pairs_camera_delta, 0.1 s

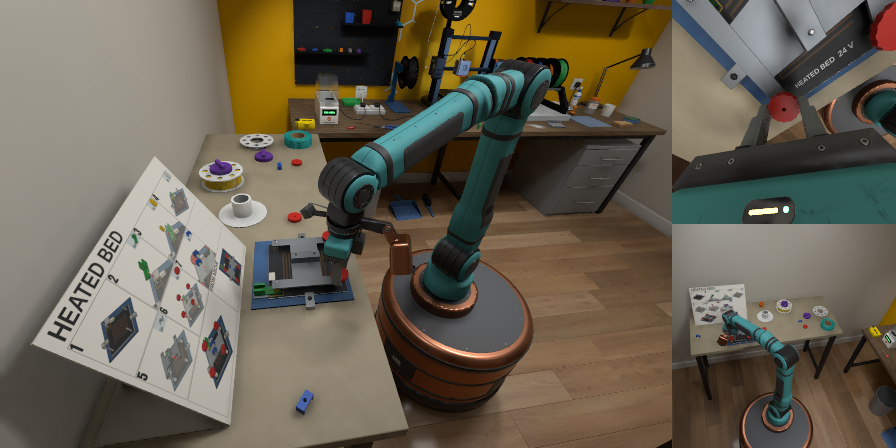R 8 107 698, -6 79 61, 28 -58 77, 40. Camera 563, 6 -79 -61

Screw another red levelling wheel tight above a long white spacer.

position x=+0 y=+4 z=+3 grip=-10
